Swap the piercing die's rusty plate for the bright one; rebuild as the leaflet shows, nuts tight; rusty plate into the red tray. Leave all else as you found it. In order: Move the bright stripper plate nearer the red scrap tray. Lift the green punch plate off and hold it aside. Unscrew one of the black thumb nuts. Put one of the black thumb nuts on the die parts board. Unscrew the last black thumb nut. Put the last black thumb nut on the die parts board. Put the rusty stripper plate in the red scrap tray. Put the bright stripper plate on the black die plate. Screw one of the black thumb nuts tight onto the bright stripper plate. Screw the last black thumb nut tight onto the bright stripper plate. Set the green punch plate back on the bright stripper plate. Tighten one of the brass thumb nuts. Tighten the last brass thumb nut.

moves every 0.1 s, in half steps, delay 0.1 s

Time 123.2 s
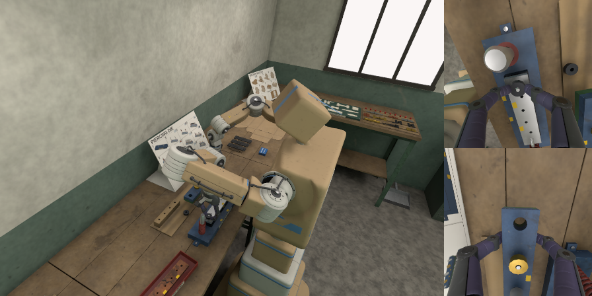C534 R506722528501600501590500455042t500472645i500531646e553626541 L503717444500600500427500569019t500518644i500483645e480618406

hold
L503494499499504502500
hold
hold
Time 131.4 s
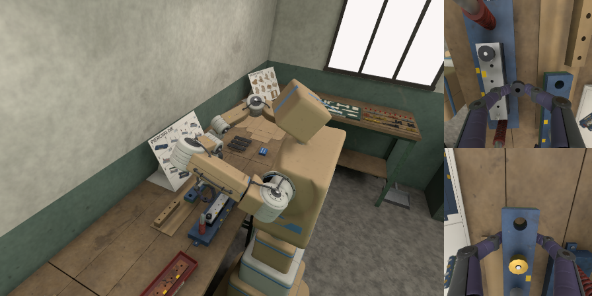C534 R506722528501600501590500455042t500472645i500531646e553626541 L502710466499600500410499544019t500518645i500482646e487616423

L579492550
L567500538
L547508523
L528512511
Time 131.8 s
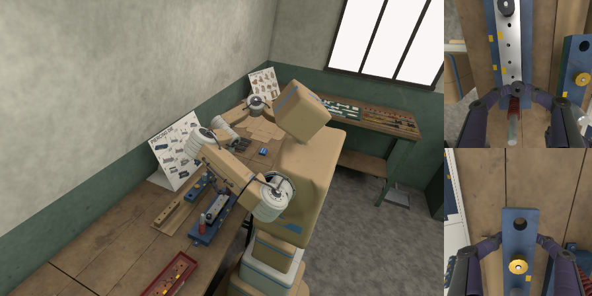C534 R506722528501600501590500455042t500472645i500531646e553626541 L518710477500600500410500544019t500518645i500482646e495618434

L514508503500500500500
hold
L501498498
hold
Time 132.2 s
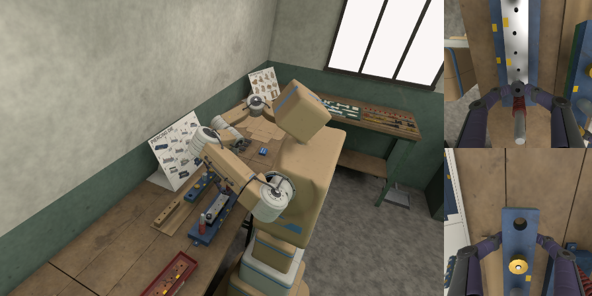C534 R506722528501600501590500455042t500472645i500531646e553626541 L519712478500600500410500544019t500518645i500482646e496619436

hold
hold
hold
L501498498
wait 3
L502506496
L502514496
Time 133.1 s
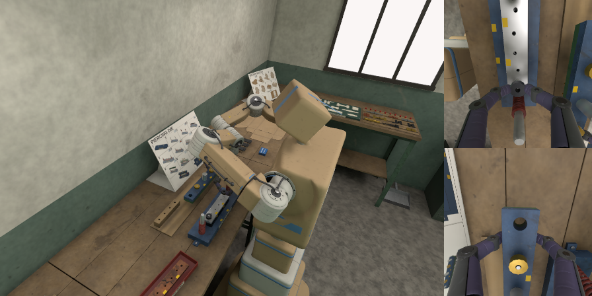C534 R506722528501600501590500455042t500472645i500531646e553626541 L519713478500600500410500544019t500518645i500482646e496619436

L502514496
L503510499
L503510499
L501508498
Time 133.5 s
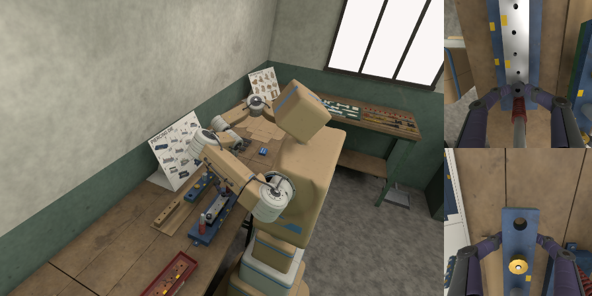C534 R506722528501600501590500455042t500472645i500531646e553626541 L519716478500600500410500544019t500518645i500482646e496621436

L502504496
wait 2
Lt500485494i500524490
Lt500500501i500501500
Lt500502500i500498500
L501500498t500504500i500496500
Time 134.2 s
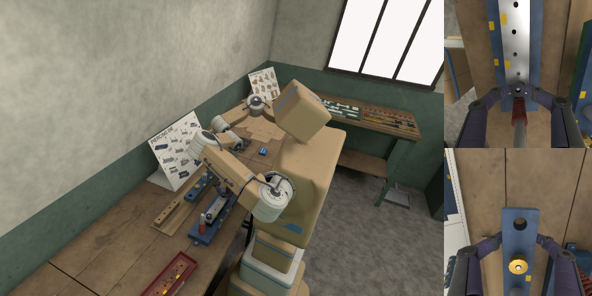C534 R506722528501600501590500455042t500472645i500531646e553626541 L519716477500600500410500544023t500520646i500481647e495622436

Lt500503499
hold
Li500498500
Lt500501501i500498500
L498496514
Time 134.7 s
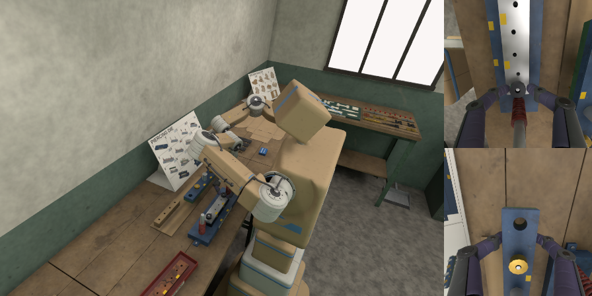C534 R506722528501600501590500455042t500472645i500531646e553626541 L519716477500600500410500544030t500523645i500477647e495622436

L491494544t500501501
L487494536
L487496490
L483498458
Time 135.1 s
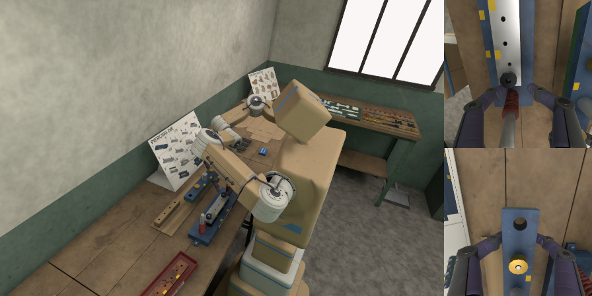C534 R506722528500600500590500455042t500472645i500531646e553626540 L517716483500600500410500544035t500524646i500473647e497622438

L468498446i500505499
L486498449i500510498
L536498454i500513498e495494491
L561498477i500506499
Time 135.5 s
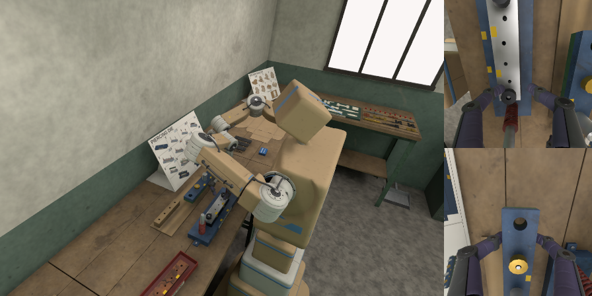C534 R506722528501600501589500455042t500472645i500531646e553626541 L515716474500600500410500544033t500524646i500475647e492621432

L543496516i500500501
L526498541i500498501
L536498549i500498500
L518498546
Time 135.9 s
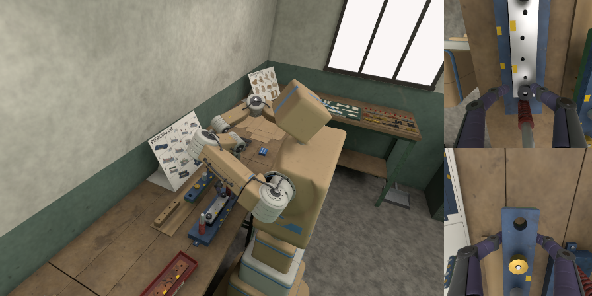C534 R506722528501600501590500455042t500472645i500531646e553626541 L523716477499600500410499543038t500531647i500477647e498622439

L470498542t500491498
L445498518t500497499
L459498479t500500499
L475496455t500501500
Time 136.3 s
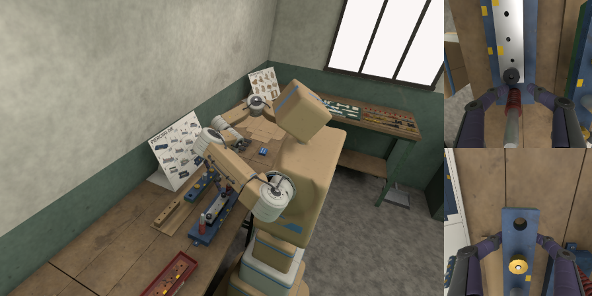C534 R506722528501600501590500455042t500472645i500531646e553626540 L517716483501600500410500544033t500523646i500474647e497622438

L469498444
L486498449i500509499
L536498454i500512498
L559498477i500506499
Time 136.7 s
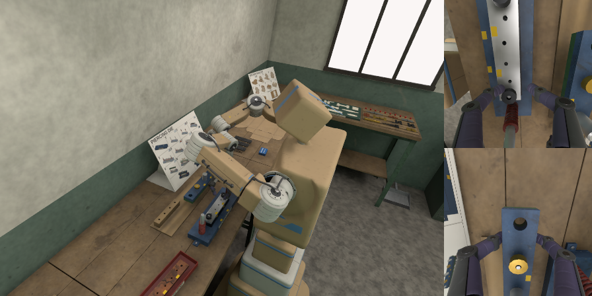C534 R506722528501600501589500455042t500472645i500531646e553626541 L515716473500600500410500544034t500524646i500474647e492621432

L543498517i500501500e526500530
L528498542e531498534
L537498552i500498500
L518498546
